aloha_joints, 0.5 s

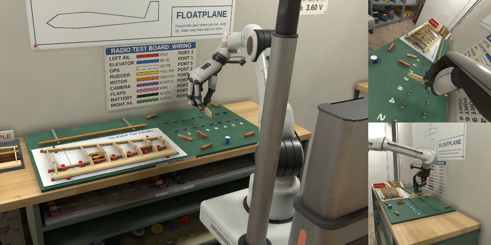R joints 20 33 73 1 109 -151, 632 -80 100, 0 3 -100, 0 100 3, 0, tips 21 54 176, 34 75 178, 8 76 178, -14 59 84, -31 57 76. Torso joints 427. Camera -654 720 669, 80 -45 -40, -47 -88 4
[0.357, 0.578, 1.269, 0.012, 1.906, -2.628, 0.00, 0.021, 0.054, 0.176, 0.034, 0.075, 0.178, 0.008, 0.076, 0.178, -0.014, 0.059, 0.084, -0.031, 0.057, 0.076, 0.427]

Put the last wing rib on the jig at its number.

[0.186, 0.412, 1.522, 0.177, 1.685, -2.452, 0.00, 0.022, 0.060, 0.175, 0.033, 0.072, 0.177, 0.008, 0.074, 0.177, -0.014, 0.059, 0.085, -0.030, 0.057, 0.077, 0.427]
